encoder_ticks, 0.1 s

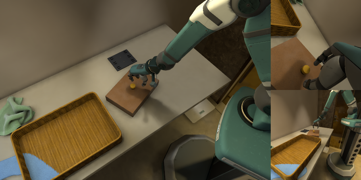R joints 1 30 128 -16 -3, 547 4 942, 1 -3 -100, 100 2 1, 28, tips 15 17 125, 15 77 126, 7 43 74. Torso joints 706. Base. Camera 289 484 1704, 27 -48 -84, -87 -49 0
2061,2392,3501,1870,2015,28,15,17,125,15,77,126,7,43,74,706,0,0,2048

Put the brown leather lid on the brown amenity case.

2062,2272,3592,1898,2027,28,16,17,125,15,76,126,7,43,74,706,0,0,2048
